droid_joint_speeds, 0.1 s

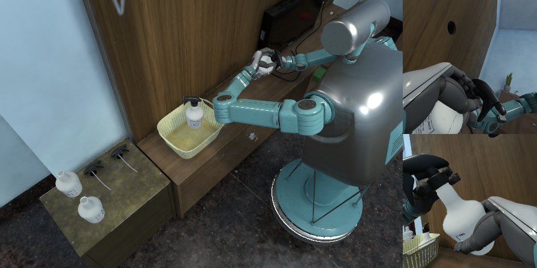R joints 60 50 -75 93 43 28 63, 591 -102 188, 14 94 -32, 85 5 52, 67, tips 14 5 125, 21 87 126, 4 87 126. L joints 91 25 -101 86 39 33 88, 532 -106 288, -42 -89 -18, -74 46 -50, 28, tips 16 -24 124, 21 -67 125, 4 -67 124. Torso joints 69. Base. Camera -46 901 1225, 42 -39 -82, -67 -74 1

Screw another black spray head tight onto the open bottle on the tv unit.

[0.85, 0.01, -0.83, -0.25, -0.72, 0.20, 0.93, 0.46, 0.000, 0.000, 0.000, 0.000, 0.000, 0.000, 0.000, 0.000, 0.000, 0.15, -0.08, -0.15, -0.15, -0.12, 0.16, 0.21, 0.87, 0.000, 0.000, 0.000, 0.000, 0.000, 0.000, 0.000, 0.000, 0.000, 0.000, 0.000, 0.000, 0.00]
